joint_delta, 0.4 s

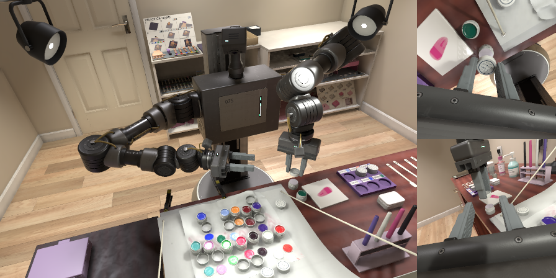R joints 90 63 -103 141 10 -14 -99, 457 -105 96, 45 89 0, 89 -45 -1, 42. L joints 131 0 -114 87 -68 42 130, 510 24 69, 0 0 -100, -73 -68 0, 30. Torso joints 403. Base. Camera 1029 -355 623, -81 17 -57, 26 96 -8

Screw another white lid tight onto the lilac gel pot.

R501500500499499502503500 L454524495458514560458471 B500500500
